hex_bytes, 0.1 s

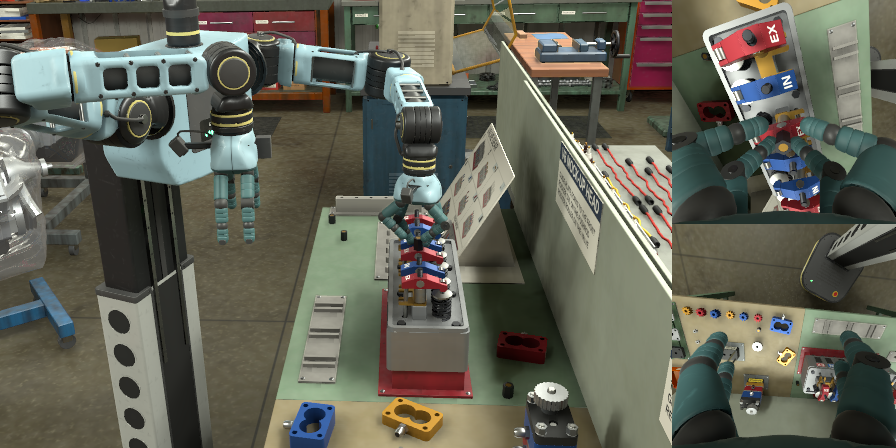R -153 432 1035, 0 100 0, -3 0 100, 112, tips 19 -66 131, 19 66 131, -19 66 131, -19 -66 131. L 135 594 1284, -3 100 -7, -94 0 35, 26, tips 19 21 109, 19 -21 109, -19 -15 132, -19 14 132. Base. Camera 831, -1 40 92, 100 2 0

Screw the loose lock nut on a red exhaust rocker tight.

8008008008008008000008008008008008008008008008008008008008058218007D57FDA0CC3A80080080080080080080081F7F68007DD7F5800800800
